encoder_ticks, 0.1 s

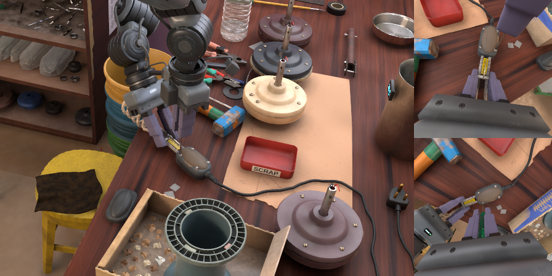R joints 103 -7 -127 81 -54 19 -44, 476 49 106, 0 0 -100, 69 -72 0, 13. L joints 63 49 -111 118 -9 -43 -94, 432 100 21, 54 -36 -77, -56 -83 -1, 25. Torso joints 486. Camera 642 -720 782, -11 74 -66, 97 23 9
3223,1964,607,2967,1435,2264,1546,13,2766,2604,790,3388,1948,1554,974,25,486

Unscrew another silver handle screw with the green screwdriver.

3213,1962,606,2961,1434,2257,1235,0,2764,2602,788,3382,1953,1558,969,0,489
